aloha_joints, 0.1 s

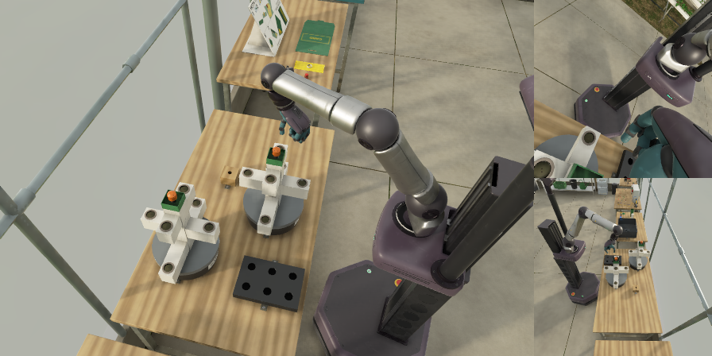R joints -24 37 -49 70 17 106 153, 515 -60 477, 21 2 -98, -97 -7 -21, 34, tips 15 13 124, 15 80 125, 6 44 74, -10 40 66, -22 39 59. Torso joints 708. Base. Camera 238 796 1359, 24 -58 -78, -91 -41 2
[-0.416, 0.654, -0.855, 1.224, 0.293, 1.853, 2.672, 0.35, 0.015, 0.013, 0.124, 0.015, 0.080, 0.125, 0.006, 0.044, 0.074, -0.010, 0.040, 0.066, -0.022, 0.039, 0.059, 0.708, 0.000, 0.000, 0.000]

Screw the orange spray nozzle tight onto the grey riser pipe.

[-0.450, 0.588, -0.878, 1.284, 0.251, 1.857, 2.664, 0.35, 0.014, 0.013, 0.124, 0.015, 0.080, 0.126, 0.006, 0.044, 0.074, -0.010, 0.040, 0.066, -0.021, 0.040, 0.059, 0.708, 0.000, 0.000, 0.000]
